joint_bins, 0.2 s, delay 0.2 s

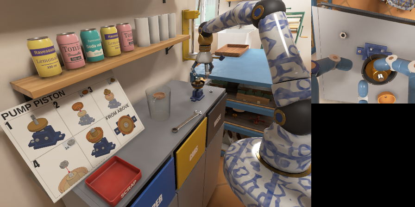R joints 46 33 21 77 -12 70 -99, 509 -285 115, 2 -2 -100, 27 96 -1, 40, tips 0 -28 133, 24 14 132, -24 14 133. Torso joints 511. Base. Camera 62 588 485, 61 -64 -48, -75 -66 -8

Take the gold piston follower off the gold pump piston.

132 130 136 136 121 118 133 71 128 128 128 128 128 128 128 128 128 128 128 128 128
